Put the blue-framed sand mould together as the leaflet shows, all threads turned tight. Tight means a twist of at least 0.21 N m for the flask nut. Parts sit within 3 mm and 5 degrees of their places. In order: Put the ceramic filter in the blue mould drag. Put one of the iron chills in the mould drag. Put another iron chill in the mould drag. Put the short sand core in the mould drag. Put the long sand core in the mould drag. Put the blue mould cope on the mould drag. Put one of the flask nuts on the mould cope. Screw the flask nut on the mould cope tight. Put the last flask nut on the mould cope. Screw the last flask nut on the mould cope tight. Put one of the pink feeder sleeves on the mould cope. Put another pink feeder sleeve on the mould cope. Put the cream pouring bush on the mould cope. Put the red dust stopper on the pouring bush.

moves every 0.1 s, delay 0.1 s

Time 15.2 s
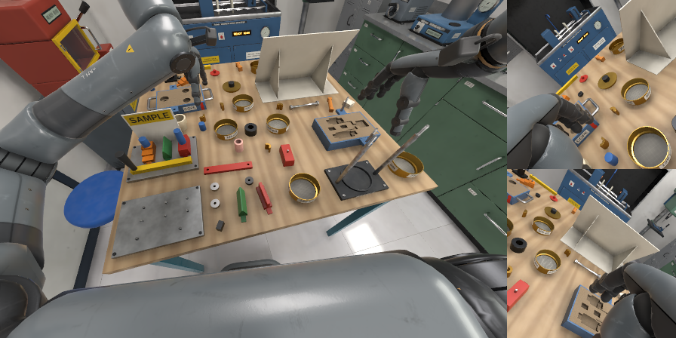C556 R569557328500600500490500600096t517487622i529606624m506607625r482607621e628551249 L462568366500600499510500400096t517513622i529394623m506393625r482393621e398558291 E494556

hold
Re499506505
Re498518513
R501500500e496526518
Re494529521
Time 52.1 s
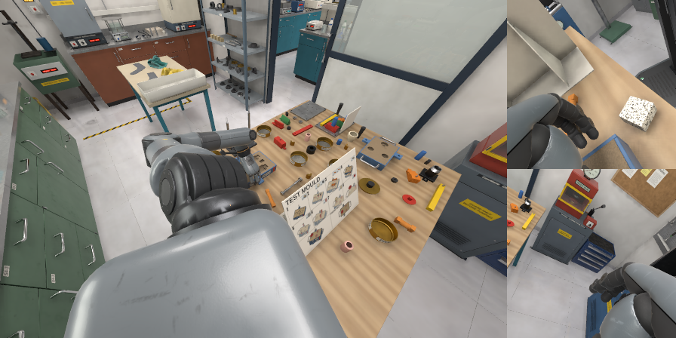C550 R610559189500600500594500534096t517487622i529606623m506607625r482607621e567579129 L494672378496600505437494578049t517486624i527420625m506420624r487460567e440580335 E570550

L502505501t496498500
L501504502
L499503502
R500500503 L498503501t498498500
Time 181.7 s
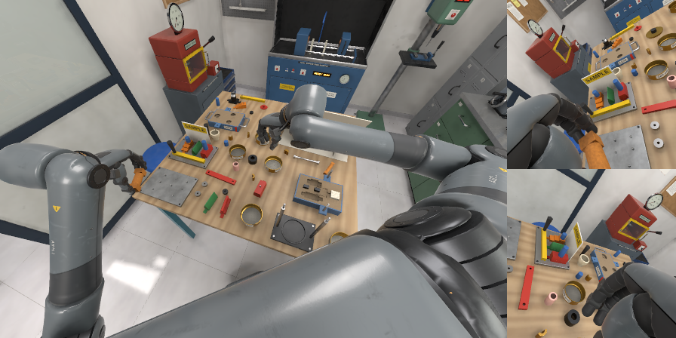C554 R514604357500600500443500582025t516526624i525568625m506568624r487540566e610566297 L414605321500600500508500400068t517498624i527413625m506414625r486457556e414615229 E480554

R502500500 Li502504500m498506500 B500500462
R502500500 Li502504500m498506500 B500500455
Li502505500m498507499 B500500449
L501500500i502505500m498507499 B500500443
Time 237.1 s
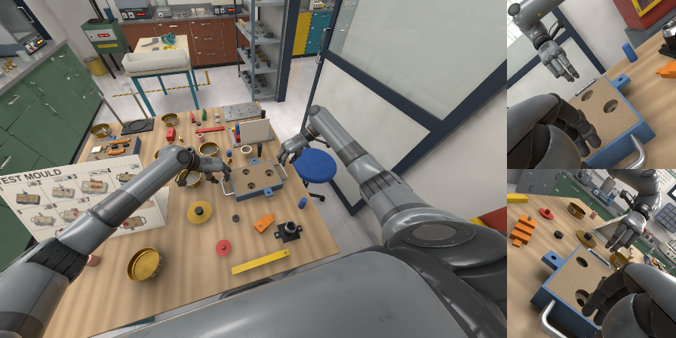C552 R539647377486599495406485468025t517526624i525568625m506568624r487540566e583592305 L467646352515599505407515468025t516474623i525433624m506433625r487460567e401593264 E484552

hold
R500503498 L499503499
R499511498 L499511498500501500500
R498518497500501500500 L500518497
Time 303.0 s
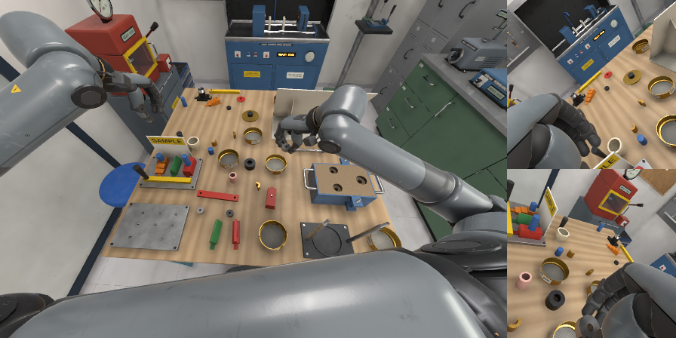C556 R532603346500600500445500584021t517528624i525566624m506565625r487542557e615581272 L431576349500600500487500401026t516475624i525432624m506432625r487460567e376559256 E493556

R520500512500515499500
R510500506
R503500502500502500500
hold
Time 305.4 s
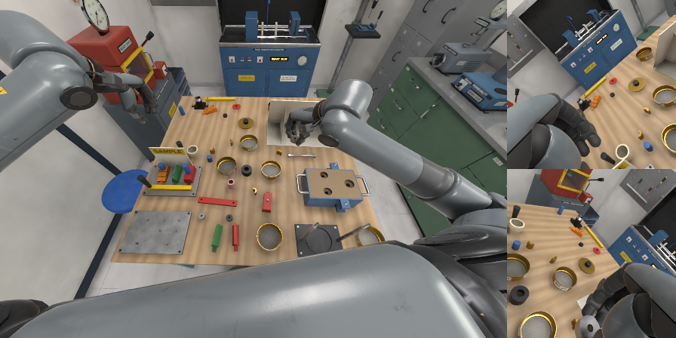C556 R533603352500600500457500590021t516527624i525566624m506564625r487542557e613581277 L425576346500600500492500400026t516475624i525432624m506432625r487460567e375559250 E490556

hold
hold
hold
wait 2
R508504495501495500500
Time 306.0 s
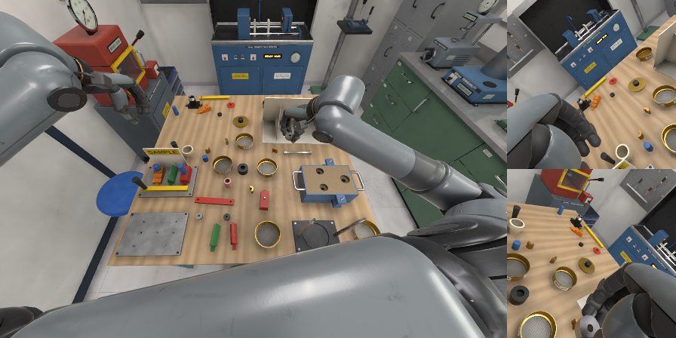C557 R531603353500600500455500589021t516527624i525566624m506564625r487542557e613581279 L424575344500600500493500400026t516475624i525432624m506432625r487460567e375559248 E489557

R518510490501489500500
R529516483500483500500
R538520479500478500500
R543522477500476500500
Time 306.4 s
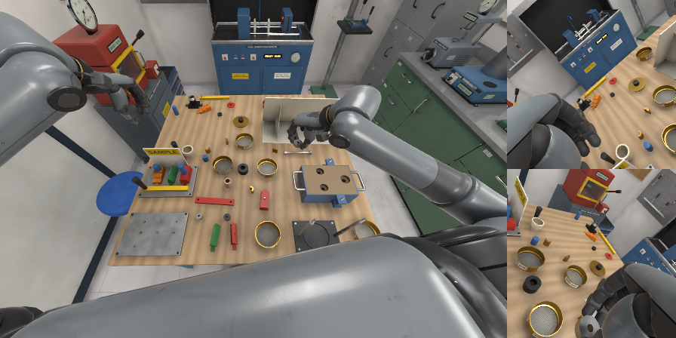C557 R543610346500600500435500576021t516527624i525566624m506564625r487542557e620577263 L424575344500600500493500400026t516475624i525432624m506432625r487460567e375559248 E489557

R544523477500475499500
R543524477500474499500
R543524477500474500500
R544524476500474499500
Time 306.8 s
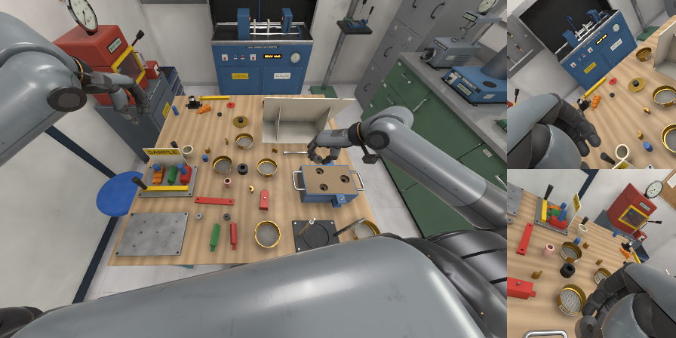C557 R562620336500600501412499547021t516527624i525566624m506564625r487542557e622574246 L424575344500600500493500400026t516475624i525432624m506432625r487460567e375559248 E489557

R544524476499474499500t502514497m500491496
R544525476499474499500
R544525477499474499500
R542526478499475499500
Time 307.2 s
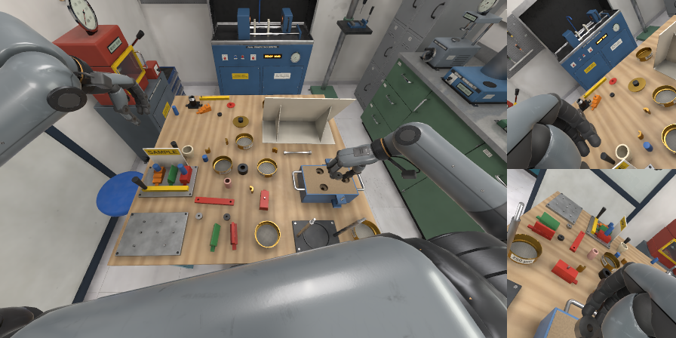C557 R581630326500600501401500510021t517527624i525566624m506564624r487542557e622575240 L424575344500600500493500400026t516475624i525432624m506432625r487460567e375559248 E489557

R537527480499477499500
R524527486499485499500
R511524494499493499500
R502515498
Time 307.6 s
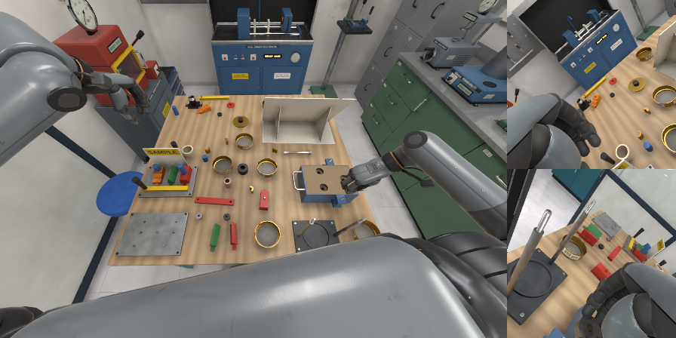C557 R592642319500600500401500487021t517527624i525566624m506564624r487542557e621576240 L424575344500600500493500400026t516475624i525432624m506432625r487460567e374559248 E489557

hold
hold
hold
R501504499
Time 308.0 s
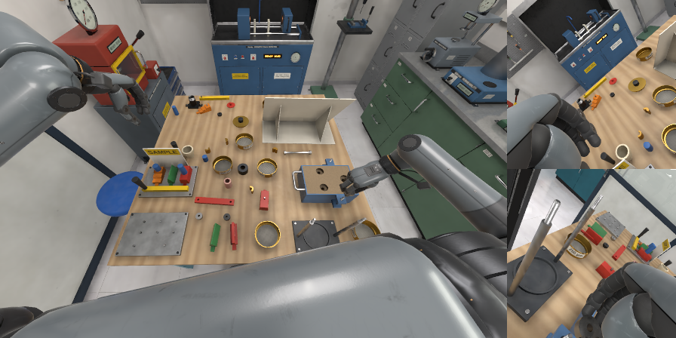C557 R592643319500600500401500487021t517527624i525566624m506564624r487542557e621576241 L424575344500600500493500400026t516475624i525432624m506432625r487460567e375559248 E489557

R501508498
R501509498
R501509499
R501509498
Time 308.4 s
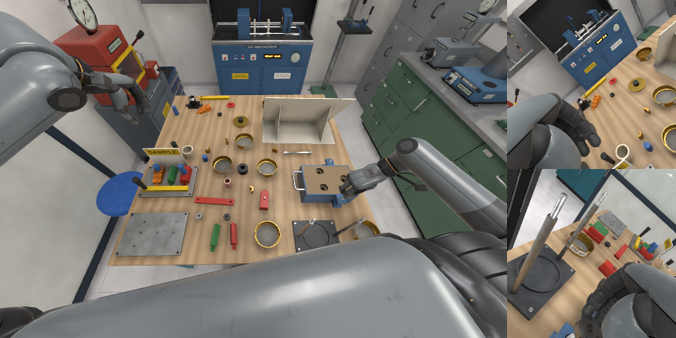C557 R593646319500600500401500487021t517527624i525566624m506564624r487542557e621577240 L424575344500600500493500400026t516475624i525432624m506432625r487460567e375559248 E489557

R500509498500500501500
R499508500
R497506502
R496505502
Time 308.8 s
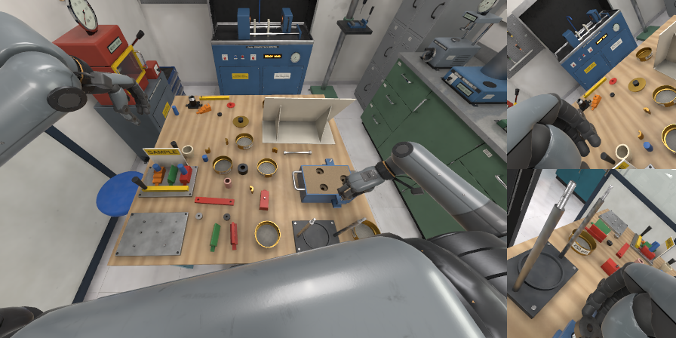C557 R592650319500600500401499487021t517527624i525566624m506564624r487542557e620579241 L424575344500600500493500400026t516475624i525432624m506432625r487460567e375559248 E489557

R497504502t500514496i500495499
R498504501
R498503501
R499503500
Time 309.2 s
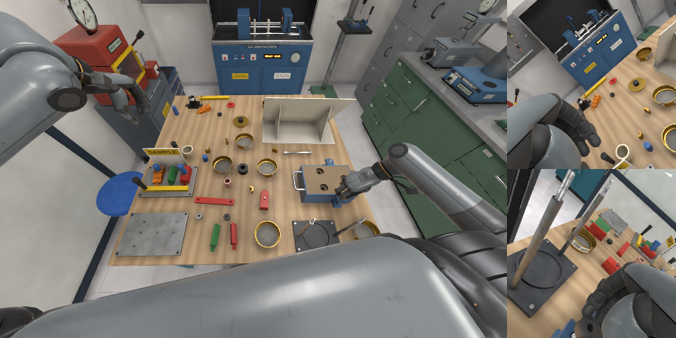C557 R591652319500600500401500487021t517527624i525566624m506564624r487542557e620580242 L424575344500600500493500400026t516475624i525432624m506432625r487460567e375559248 E489557

R500503500
hold
hold
hold
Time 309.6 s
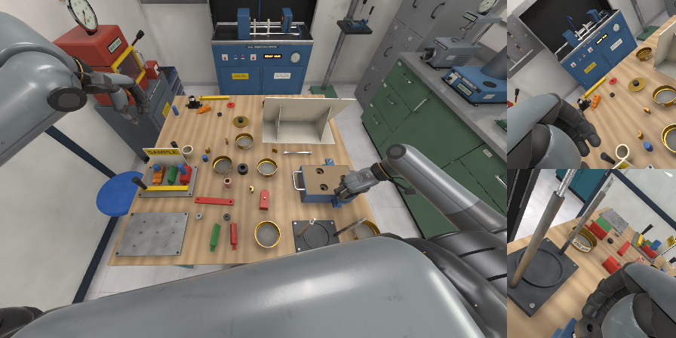C557 R591653319500600500401500487021t517527624i525566624m506564624r487542557e619581242 L424575344500600500493500400026t516475624i525432624m506432625r487460567e375559248 E489557

R501503499
R501506499
R500508500
R500507500
R500504500
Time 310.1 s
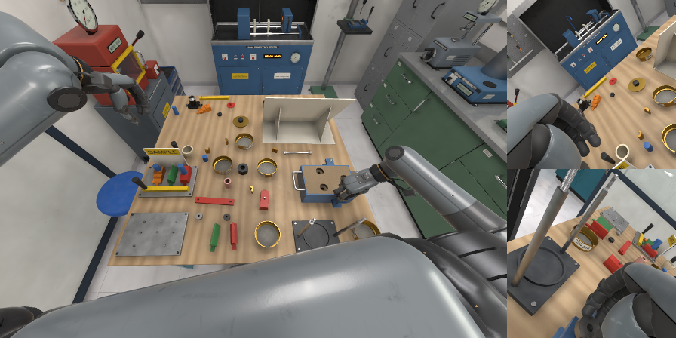C557 R591656319500600500401499487021t516527624i525566624m506564624r487542557e619582242 L424575344500600500493500400026t516475624i525432624m506432625r487460567e375559248 E489557

hold
R501501500
hold
R501501500500504500500t500512497
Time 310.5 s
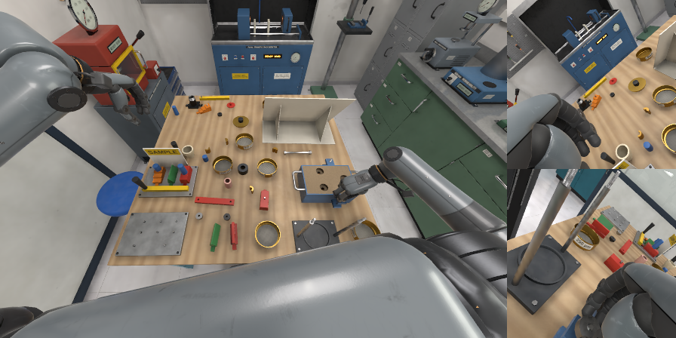C557 R591656319500600500401500487021t516528624i525566624m506564624r487542557e619582243 L424575344500600500493500400026t516475624i525432624m506432625r487460567e375559248 E489557

R500501500500523500500t500510497i500496499
R500501500500543500500t500509498m500492497
R501501500500553500500i500497499m500493497
R501501500500552500500t500507499i500498500m500495498
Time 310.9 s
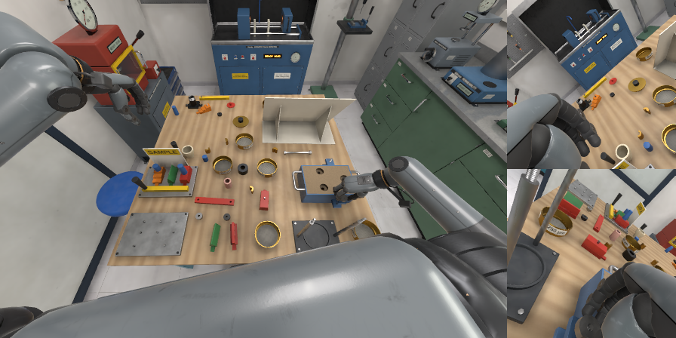C557 R591656319500600500408500538021t516527624i525566624m506564624r487542557e616583229 L424575344500600500493500400026t516475624i525432624m506432625r487460567e375559248 E489557

R501500501500533500500t500503500i500499500m500498500
R501500501501512500500t500499500i500501500m500499500
Rt501499500m500501500
Rt500498500i500502500
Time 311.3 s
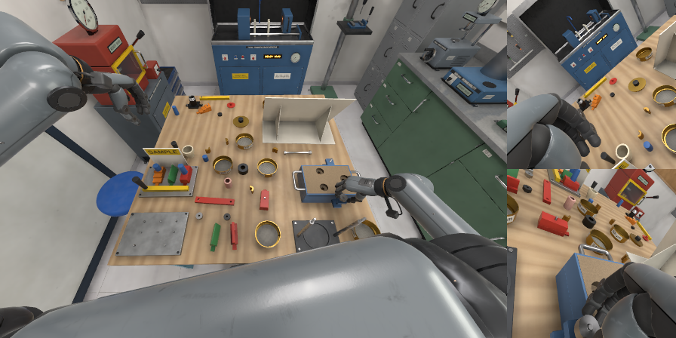C557 R591656319500600500423500563024t516526624i525567624m506565625r487542557e613583221 L424575344500600500493500400026t516475624i525432624m506432625r487460567e375559248 E489557

Rt500498500i500502500m500503500
Rt500495500i501506500m500507500r500499501
Rr500499505
R500500500i500502500r500498506
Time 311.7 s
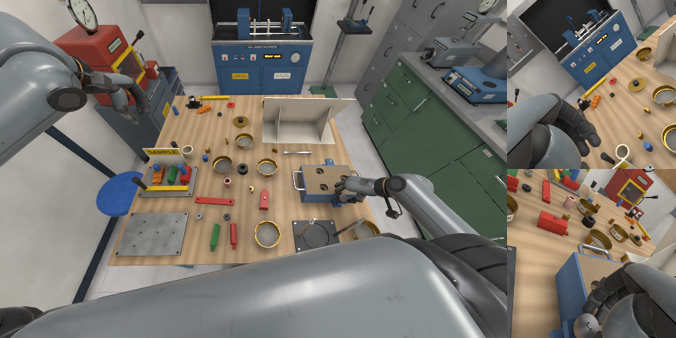C557 R591656319500600501423500563032t516522624i526572624m506570625r487542557e613583221 L424575344500600500493500400026t516475624i525432624m506432625r487460567e375559248 E489557

Rr500499506
Rt501500500i500499500r500499505
hold
Rr500500502
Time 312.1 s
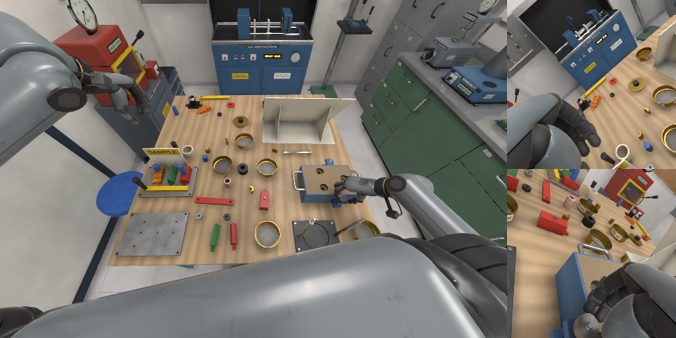C557 R591656319500600500423500563035t517521624i526572624m506572625r487540565e613583221 L424575344500600500493500400026t516475624i525432624m506432625r487460567e375559248 E489557

hold
hold
R500501500500480500500r500500501
R500502499500460500500
R500501501500452500500
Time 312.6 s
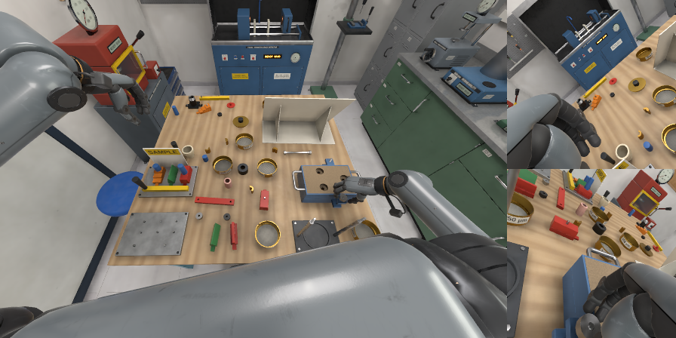C557 R591657319500600501408500539035t517521624i526572624m506572625r487540567e617582229 L424575345500600500493500400026t516475624i525432624m506432625r487460567e375559249 E489557

R500501501500450500500
R499500500500450500500
R499500499500451500500
R500500499500451500500
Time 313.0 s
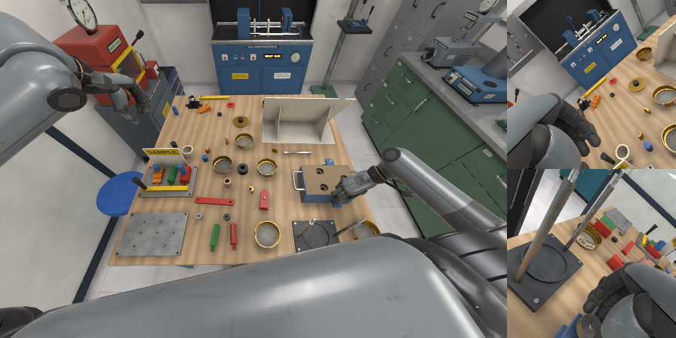C557 R591657319500600501406500467035t517521624i526572624m506572625r487540567e619581247 L424575344500600500493500400026t516475624i525432624m506432625r487460567e375559248 E489557

R500500500500451499500t500504500i500498500m500497500
R501500500500451499500t500506500i500496500m500495500
R500500501500451500500t500506500m500495500
R500500501500451500500t500505500i500496500m500495500e499487530
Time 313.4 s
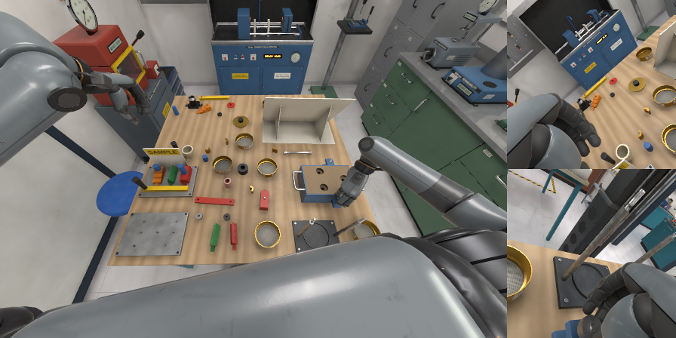C557 R591657319499600501445500416028t517525624i526570624m506569625r487540567e619580259 L424575344500600500493500400026t516475624i525432624m506432625r487460567e375559248 E489557

R499500500500458499500t500499500i500496501m500496500e502478528
R500500499500492499500t500503499i500499500m500498499
R499500499500529500500t500511497i500497499m500496498r500500498e505492493
R500500499499546501500t501516496i500496498m500495498r500500497
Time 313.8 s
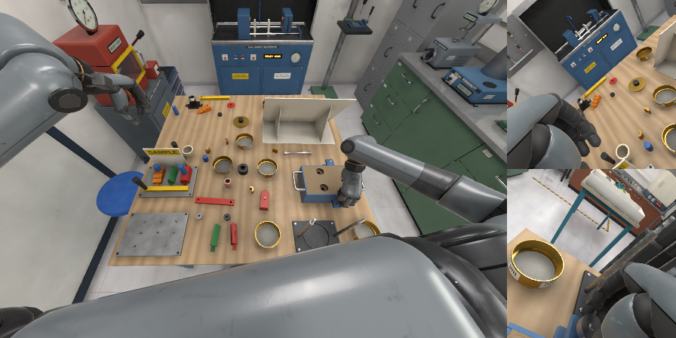C557 R592657319500600501467501406023t517526624i525567625m506566624r487540567e620574267 L424576344500600500493500400026t516475624i525432624m506432625r487460567e375559248 E489557

R500499499499550501500t502513496e507497475
R500499499500550500500t503515496i500495498m500495498r500500497
R499499498500550500500t503516495i499493498m500493497r500500497
R499498499500550501500t503516495r500500497
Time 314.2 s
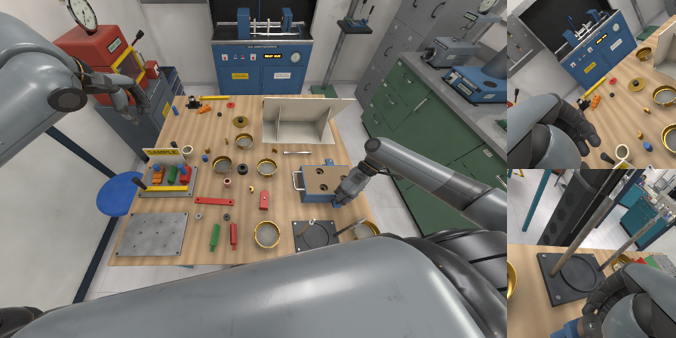C557 R591658319500600500412501452021t516528623i525567624m506565624r487540563e623572255 L424576344500600500493500400026t516475624i525432624m506432625r487460567e374559248 E489557

R499498499500550501500t502513497i500495499m500495498
R499498499500550501500t501504499i500498500m500498500r500500501
R499498499500550500500t500499500i500501500m500501500r500500502
R499498500500550500500t500499500i500501500m500502500
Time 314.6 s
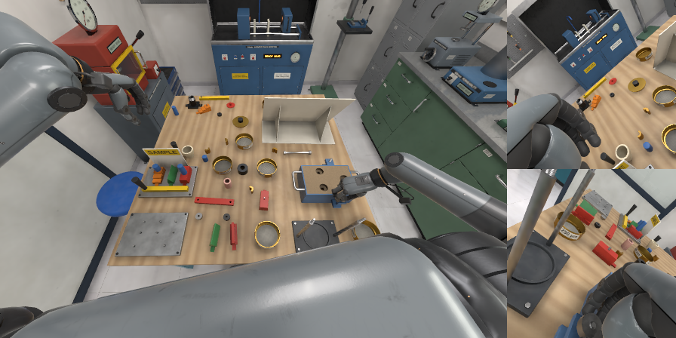C557 R591658319500600500403500524023t516527623i525568624m506566624r487540562e624568239 L424576344500600500493500400026t516475624i525432624m506432625r487460567e374559248 E489557

R499499500500544501500t500498500i500502500m500502500
R500499500500510501500t500498500i500503500m500503500
R500499501501472500500t501497500i500504500m500504500
R501500502501454500500i500501500
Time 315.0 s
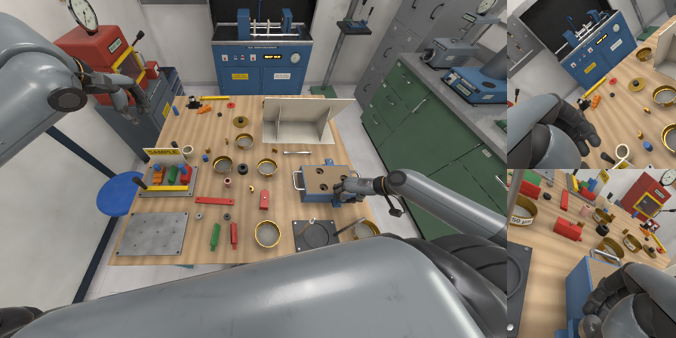C557 R591657319500600500408500538029t516524623i526571624m506570624r487540563e624567236 L424575345500600500493500400026t516475624i525432624m506432625r487460567e375559249 E489557

R500500502500451500500t501497500i500501500m500503500r500500501
R500499501500451500500r500500502
R500499499500451500500t500498500i500501500r500500503
R500499498500451500500i500501500
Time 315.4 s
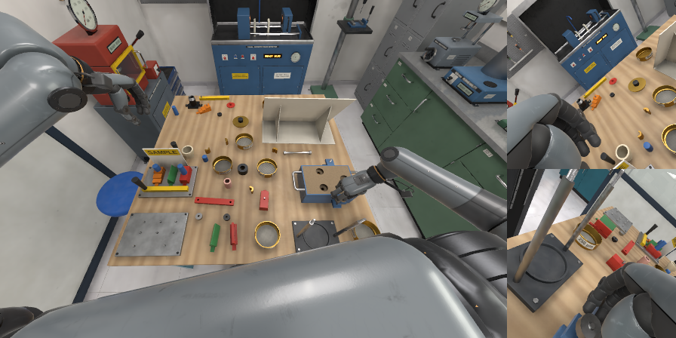C557 R591657319500600501403500475033t517522623i526571624m506572624r487540564e623571247 L424576344500600500493500400026t516475624i525432624m506432625r487460567e374559248 E489557

R501500499500451500500t500503500i500498500m500498500r500500502
R501501500500451499500t500505500i500496500m500496500
R500501501500451499500m500496500
R500500500500451499500t500501500i500496500m500495500
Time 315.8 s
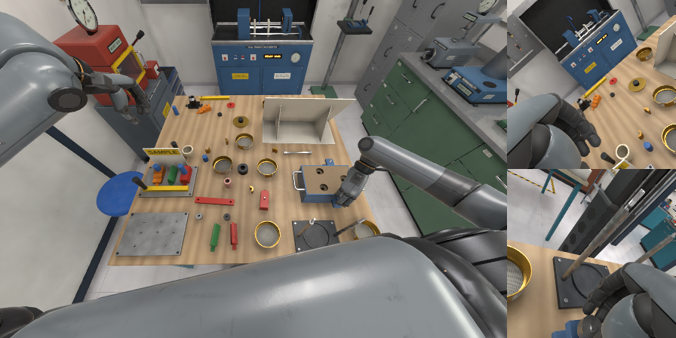C557 R591657319499600501445500416029t517524623i526569624m506570624r487540567e621574262 L424576344500600500493500400026t516475624i525432624m506432625r487460567e375559248 E489557

R500499500500458499500t500498500i500496500m500495500
R499499499500492499500t500501500i500501500m500500499
R499500499500529500500t501509498i500498499m500498498r500500498
R500500499500546500500t501516497i500495499m500495498r500500497
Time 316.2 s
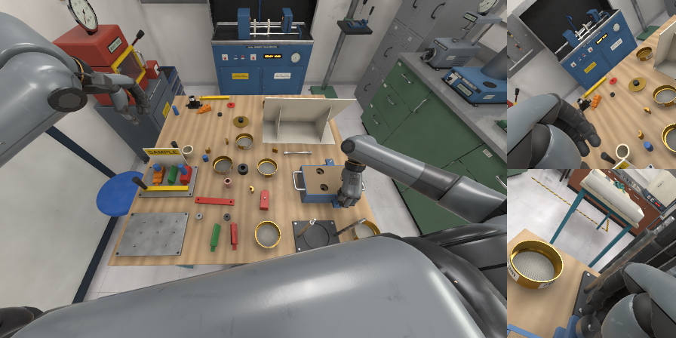C557 R592657319500600500466500406025t517525623i525567624m506566623r487540566e620575267 L424576344500600500493500400026t516475624i525432624m506432625r487460567e375559248 E489557

R501500500499549500500t502519495i499492498m500493498e508492478
R501500499499550501500r500500497
R500499498500550501500i499491498m500494499r500500497
R499499498500550500500r500500497
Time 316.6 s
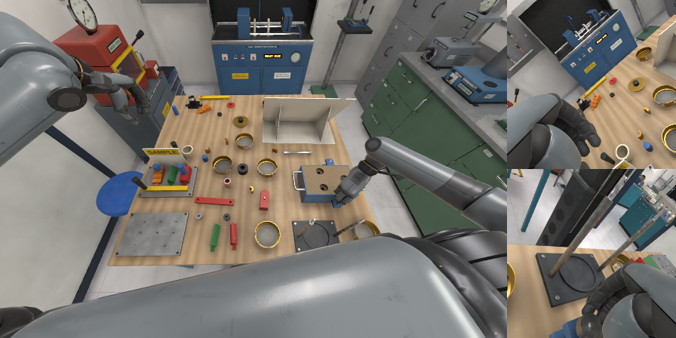C557 R591657319500600500412500453020t515528623i525566624m506564623r487540562e623572255 L424575344500600500493500400026t516475624i525432624m506432625r487460567e375559248 E489557

R499500499499549500500t503512497i499493499m500495499
R500500499500549501500t501504499i500498499m500499499r500500501
R500500499500550500500t500499500i500501500m500501500r500500502
R500500499500550500500t500499500i500502500m500502500e500484463
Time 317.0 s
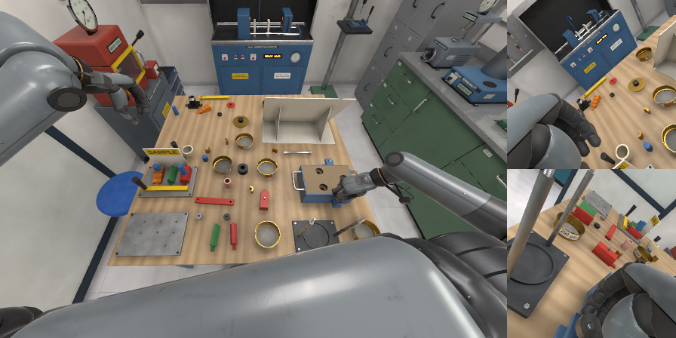C557 R591657319500600500401500515021t515528623i525567624m506564624r487540562e624569243 L424575344500600500493500400026t516475624i525432624m506432625r487460567e374559248 E489557

R500500500500543500500t500498500i500502500m500502500
R500499500501509501500t501498500i500502500m500502500
R500499500501473501500t501497500i500504500m500503499
R500500501500455500500t500497500i500502500
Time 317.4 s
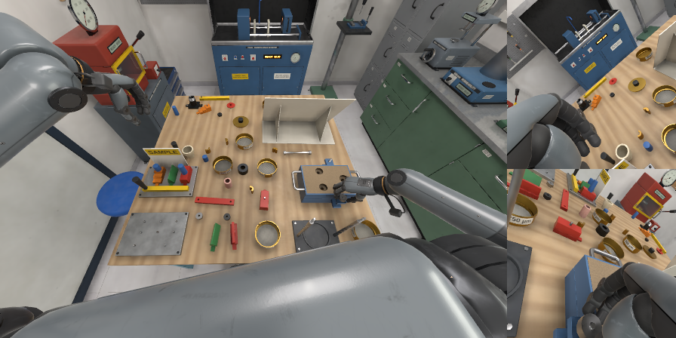C557 R591657319500600500408500539028t515525623i526570625m506568624r487540563e624566237 L424576345500600500493500400026t516475624i525432624m506432625r487460567e375559249 E489557

R500501501500451500500t500498500r500500501
R500500501500450500500t501498500i500501500m500502501r500500502
R500499500500450500500m500502501r500500503
R500499499500451499500m500502501
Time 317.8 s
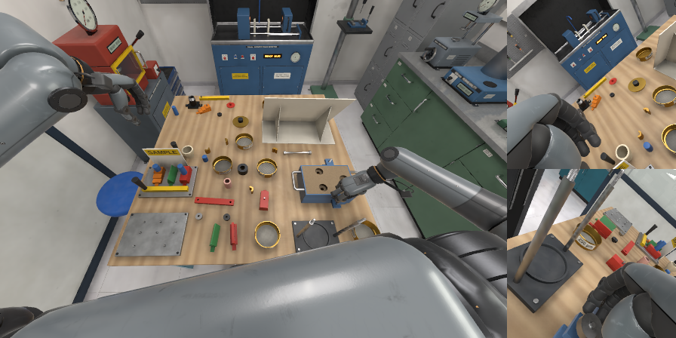C557 R591657319499600500406499466032t516522623i526572625m506571624r487540565e623571252 L424576344500600500493500400026t516475624i525432624m506432625r487460567e374559248 E489557

R501500499500451499500t501502501i500497500m500499501r500500502
R501500499500451499500t501504501i500495500m500496501
R501500500500451499500t501505500
R500500500500451500500t500505500i500495500m500494500
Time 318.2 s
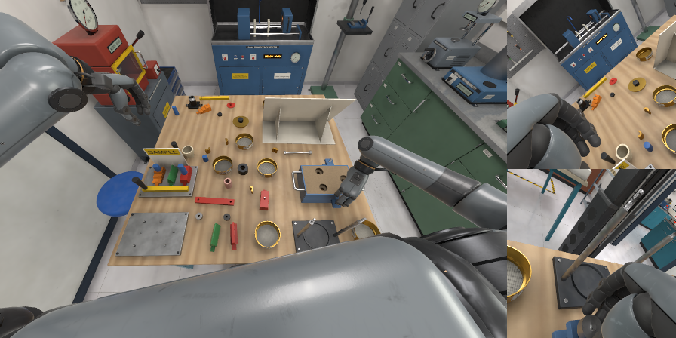C557 R591657319500600500445500417028t517524624i525568625m506569625r487540566e621574262 L424576344500600500493500400026t516475624i525432624m506432625r487460567e375559248 E489557

R500500500500458500500t500505499i500498500m500498499
R499500499500492499500t501511498i500496499m500496498r500500498
R499500499500528499500t501517495i499493498m500494497r500500497
R500500499500546500500t502518494i499492497m500493497e507494483
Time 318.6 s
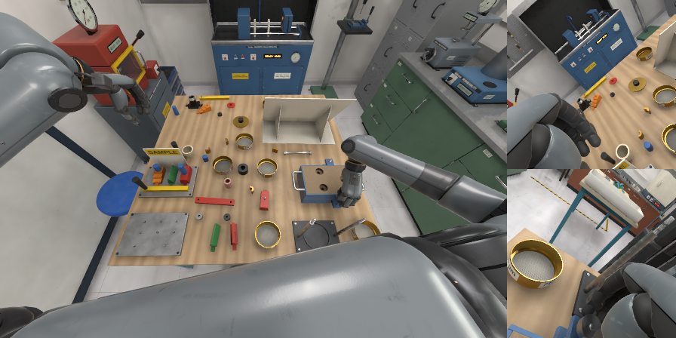C557 R592657319500600500466500406022t517527624i525566625m506565624r487540565e620575267 L424576344500600500493500400026t516475624i525432624m506432625r487460567e375559248 E489557

R500500499500549500500t502519495i499490498m500493498r500500497
R500499499499549500500t503518495r500500497
R499499499499549501500i499490497r500500497
R499499500500550500500t503517495i499491497r500500497
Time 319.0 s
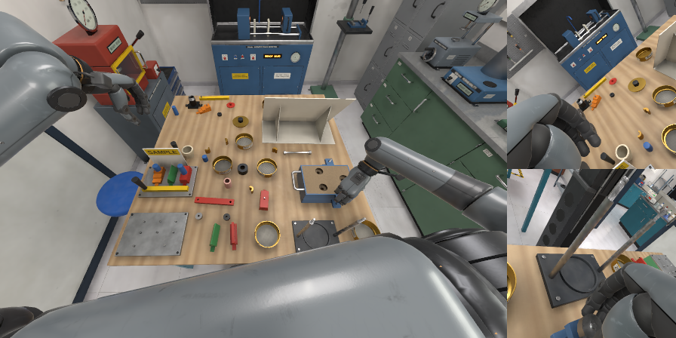C557 R591657319500600500412500453021t516528623i525566625m506565624r487540561e623571256 L424575344500600500493500400026t516475624i525432624m506432625r487460567e375559248 E489557

R499499500500549500500t502512497i500494498m500496498
R499499500500549500500t500504499i500498500m500499500r500500501e504486462
R500499500500549500500t500499500i500500501m500501500
R500499501500549500500t500499500i500501500m500501500
